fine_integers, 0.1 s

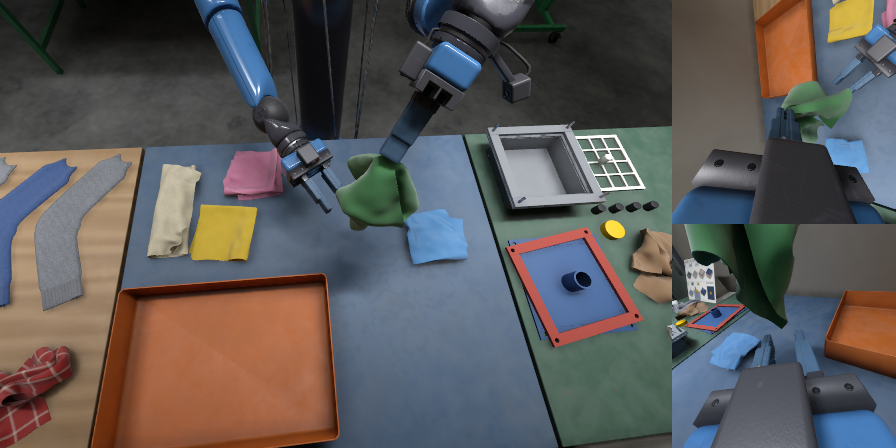R 462 36 165, 77 61 -19, 62 -79 1, 31. L 497 102 384, 53 -44 -73, -74 18 -64, 2. Base. Camera 738 10 704, -39 5 -92, 0 100 6
46206,3628,16504,-20250,-7084,-16831,3090,49669,10248,38352,-15784,22559,-10519,189,0,0,0

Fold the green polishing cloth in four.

46576,3436,16471,-19789,-7677,-16423,3039,49679,10245,38351,-15775,22567,-10513,0,-2,-2,-1
